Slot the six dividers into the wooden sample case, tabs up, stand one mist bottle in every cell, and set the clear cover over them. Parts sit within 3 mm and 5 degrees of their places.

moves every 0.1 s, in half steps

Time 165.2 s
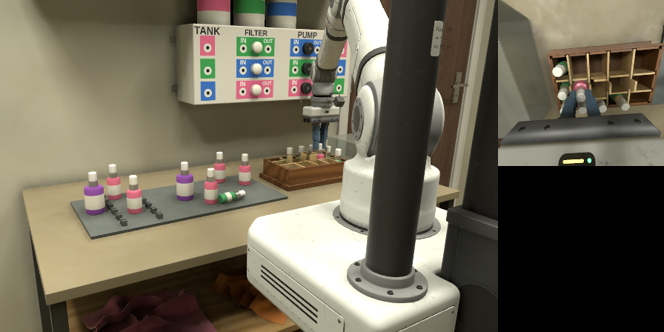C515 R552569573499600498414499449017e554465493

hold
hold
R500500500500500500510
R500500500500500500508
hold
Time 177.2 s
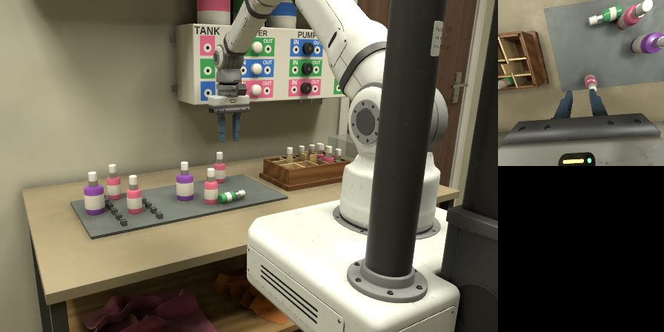C515 R480560546501600500414500449032e519454476

R463528492
R486518497
R496506498
hold
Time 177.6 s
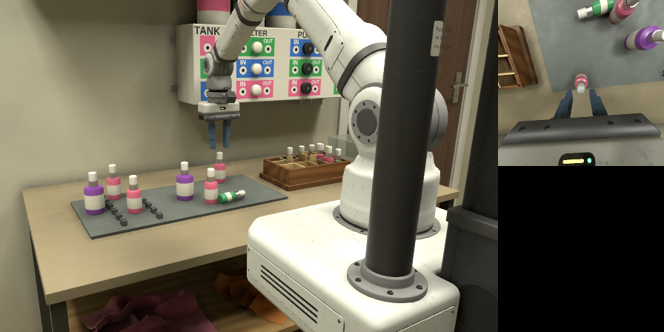C515 R475564545500600500414500449032e515457477

hold
hold
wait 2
R500516498
R500532498
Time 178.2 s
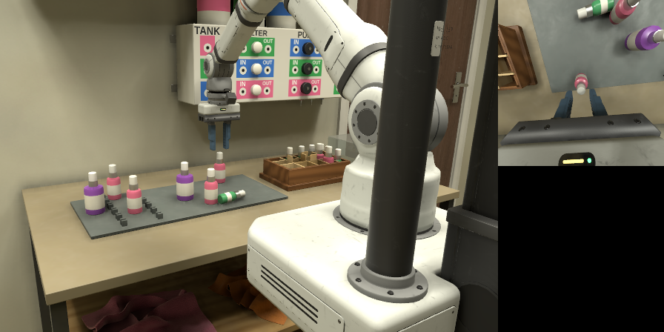C515 R475566545500600500414500449032e515457477

R500536498
R502528498
R502514498
R500506500
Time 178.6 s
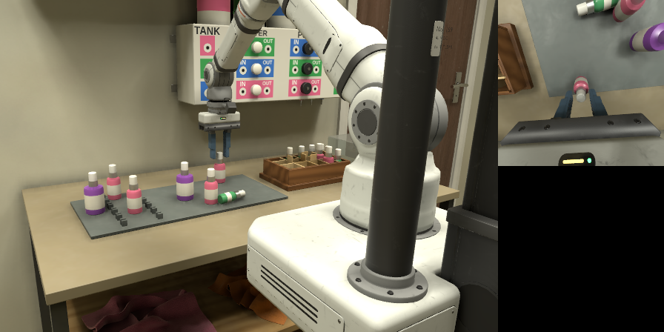C515 R475571545500600500414500449032e514460478

hold
R500500500500500500468
hold
hold
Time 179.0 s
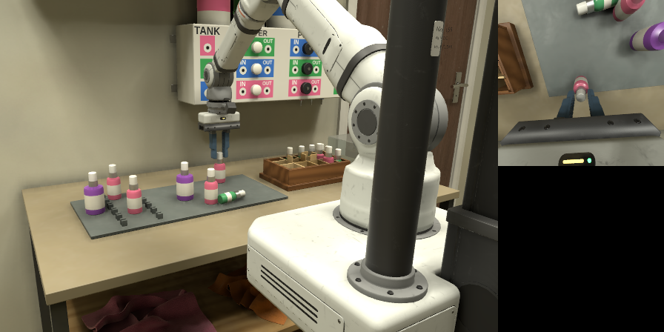C515 R475571545500600500414500449021e514460479

hold
hold
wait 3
R500476500
R504454500
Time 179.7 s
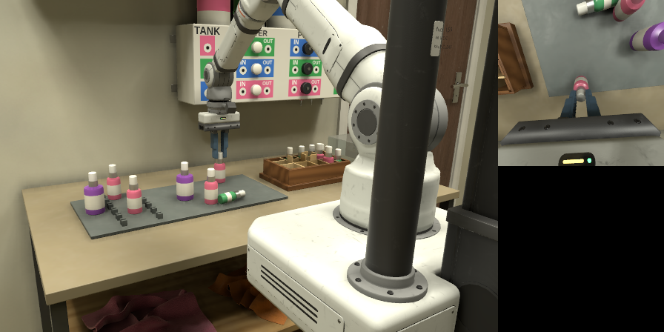C515 R475570545500600500414500449017e515459478

R518430505
R537424512
R562428522
R582440527
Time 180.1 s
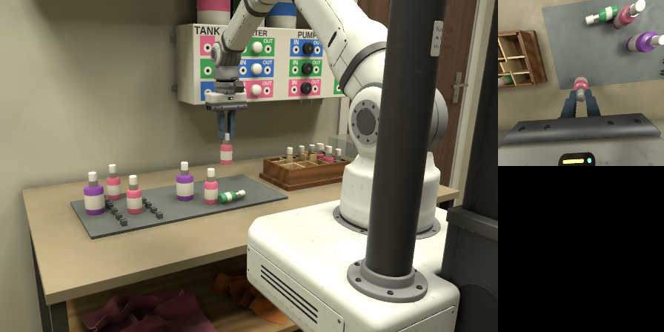C515 R482555547500600500414500449017e520452475

R596456532
R602466533
R605474535
R605474535
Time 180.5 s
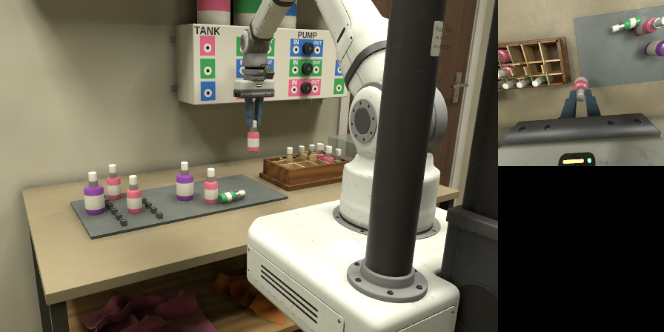C515 R502548554500600500414500449017e531449475

R605474535
R604474533
R604478533
R603480535
